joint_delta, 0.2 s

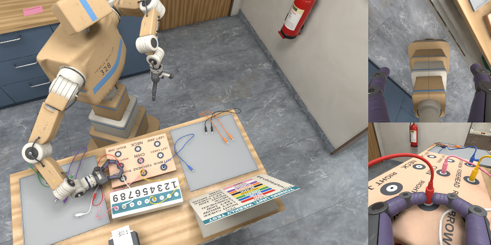R joints -30 55 19 73 -63 54 88, 275 -430 36, 61 76 -22, 79 -61 6, 5, tips 0 -12 130, 0 9 130. L joints 118 -14 -103 78 -76 29 -87, 347 -18 188, 0 0 -100, 0 -100 0, 126, tips 0 75 146, 0 -74 147. Torso joints 531. Base. Camera 655 -784 1310, -10 47 -88, 96 26 3

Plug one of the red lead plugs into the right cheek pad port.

R502501498499501501500495t500503496i500496495 B500500500
